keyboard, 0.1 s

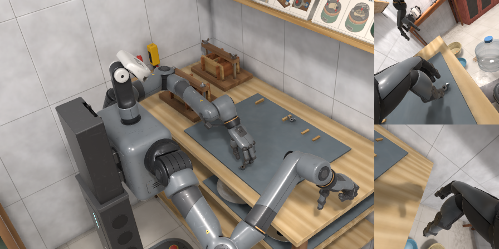R 350 1043 923, 0 100 0, 93 0 37, 90, tips 16 -8 123, 28 97 126, 6 101 125, -13 41 67. L 84 1102 1217, 1 100 -1, -62 1 78, 30, tips 17 -24 123, 26 -70 125, 6 -70 124, -13 -40 67. Base. Camera 1163, -7 60 80, 99 12 0

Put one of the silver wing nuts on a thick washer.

L> a1 f9 x1
